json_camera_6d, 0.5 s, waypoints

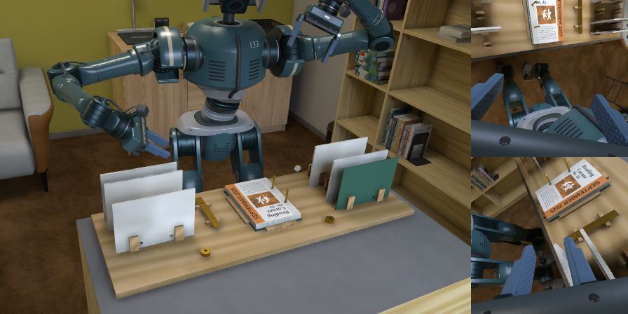R -195 -24 1202, 70 40 59, 20 69 -70, 36. L 217 -318 1321, -41 89 22, -89 -34 -29, 110. Base. Camera 1609, 6 -88 -48
{"right": {"position": [-0.195, -0.024, 1.202], "rotation": [0.685, -0.609, -0.399, 0.202, 0.686, -0.699], "gripper": 0.036}, "left": {"position": [0.217, -0.318, 1.321], "rotation": [0.183, 0.312, -0.933, -0.893, -0.345, -0.290], "gripper": 0.110}, "base": [0.000, 0.000, 0.000]}

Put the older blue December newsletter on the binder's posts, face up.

{"right": {"position": [-0.296, 0.034, 1.184], "rotation": [0.798, -0.596, 0.088, 0.430, 0.461, -0.776], "gripper": 0.036}, "left": {"position": [0.217, -0.318, 1.321], "rotation": [0.182, 0.312, -0.933, -0.893, -0.345, -0.290], "gripper": 0.110}, "base": [0.000, 0.000, 0.000]}
